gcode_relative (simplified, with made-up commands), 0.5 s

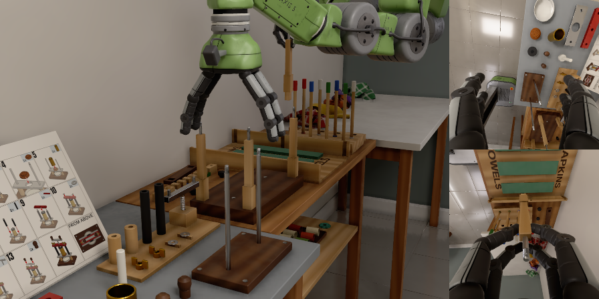R 566 -333 1169, 3 -31 -95, 100 1 3, 11, tips 18 -12 146, 18 15 146, -18 3 145, -18 -6 145. L 253 668 1108, 0 0 -100, 99 11 0, 126, tips 18 74 147, 18 -74 147, -18 -74 147, -18 74 147. Base. Camera -150 1404 1301, 48 -84 -26, -87 -49 -2

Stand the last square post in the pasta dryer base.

T1 G91 G1 X0.6 Y106.4 Z-55.5 A0.6 B-0.2 C0.0 S0.0
